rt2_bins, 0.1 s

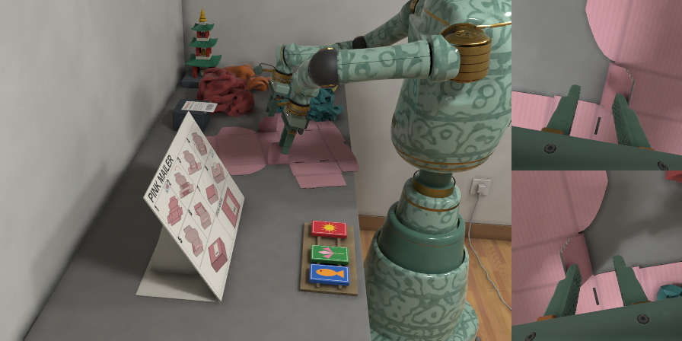R 534 -248 873, 26 6 -96, 25 -97 1, 40. L 469 4 872, 26 7 -96, 25 -97 -1, 40. Base. Camera 395 1504 1659, 9 -86 -50, -99 -12 2

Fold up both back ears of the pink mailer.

0 126 134 123 128 128 128 163 130 122 123 128 128 128 163 128 128 128
